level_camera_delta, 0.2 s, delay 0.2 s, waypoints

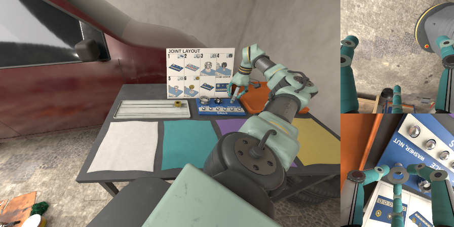R 381 427 622, 0 100 0, -100 0 -1, 38, tips 0 -25 147, 24 14 146, -23 14 147. L -489 312 -199, 0 100 0, 62 0 79, 142, tips 0 82 147, 71 -41 147, -71 -41 147. Base. Head -52 42. Camera 483, 0 67 74, 100 0 0

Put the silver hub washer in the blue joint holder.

R501500500500500500486t500503499i494498498m506498498 L500500499500500500500 B500500500
